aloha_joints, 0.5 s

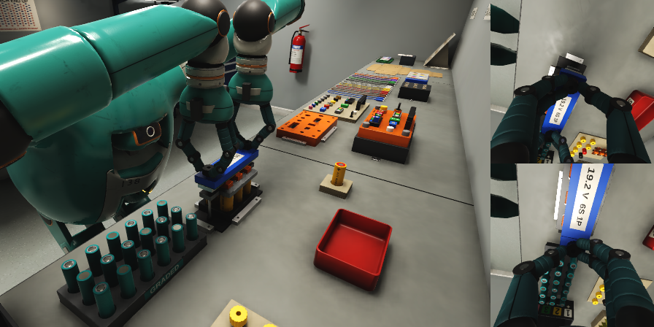R joints 124 55 -61 116 -69 100 -103, 392 -60 128, 0 1 -100, 96 27 0, 13, tips 0 -16 145, 12 14 145, -12 14 146. L joints 148 62 -94 118 -59 81 100, 394 78 127, 0 0 -100, 95 31 0, 13, tips 0 16 144, 12 -14 146, -12 -13 145. Torso joints 370. Base. Camera 680 -427 383, -44 76 -47, 86 52 4
[2.591, 1.086, -1.634, 2.062, -1.032, 1.412, 1.740, 0.10, 0.000, 0.016, 0.144, 0.012, -0.014, 0.146, -0.012, -0.013, 0.145, 2.160, 0.957, -1.073, 2.031, -1.209, 1.750, -1.789, 0.10, 0.000, -0.016, 0.145, 0.012, 0.014, 0.145, -0.012, 0.014, 0.146, 0.370, 0.000, 0.000, 0.000]

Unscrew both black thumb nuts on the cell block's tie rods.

[2.739, 1.073, -1.813, 2.063, -0.964, 1.318, 2.651, 0.00, 0.000, -0.007, 0.132, 0.012, 0.004, 0.137, -0.012, 0.001, 0.138, 2.084, 0.914, -0.967, 2.027, -1.244, 1.837, -2.734, 0.00, 0.000, 0.003, 0.136, 0.012, 0.000, 0.140, -0.012, -0.001, 0.140, 0.370, 0.000, 0.000, 0.000]
